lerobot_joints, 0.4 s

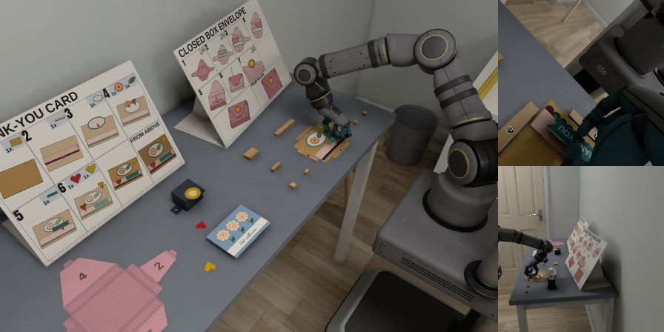R joints 39 51 52 86 -31 99 -160, 419 -45 12, 0 -2 -100, -100 0 0, 5, tips 15 26 91, 15 50 92, 5 38 53. Torso joints 463. Base. Camera 46 822 765, 45 -57 -69, -78 -62 0
{"j1.pos": 38.9, "j2.pos": 51.2, "j3.pos": 51.9, "j4.pos": 85.6, "j5.pos": -30.8, "j6.pos": 99.4, "j7.pos": -160.1, "grip.pos": 6, "thumb_x.pos": 14.9, "thumb_y.pos": 26.3, "thumb_z.pos": 90.6, "index_x.pos": 15.0, "index_y.pos": 50.5, "index_z.pos": 91.6, "middle_x.pos": 5.4, "middle_y.pos": 37.8, "middle_z.pos": 52.7, "t1.pos": 462.7, "forward.pos": 0.0, "left.pos": 0.0, "turn_left.pos": 0.0}

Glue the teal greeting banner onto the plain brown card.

{"j1.pos": 36.7, "j2.pos": 52.1, "j3.pos": 50.4, "j4.pos": 86.1, "j5.pos": -32.8, "j6.pos": 98.5, "j7.pos": -158.1, "grip.pos": 3, "thumb_x.pos": 14.9, "thumb_y.pos": 27.3, "thumb_z.pos": 90.6, "index_x.pos": 15.0, "index_y.pos": 49.5, "index_z.pos": 91.6, "middle_x.pos": 5.4, "middle_y.pos": 37.8, "middle_z.pos": 52.6, "t1.pos": 462.7, "forward.pos": 0.0, "left.pos": -0.1, "turn_left.pos": 0.0}
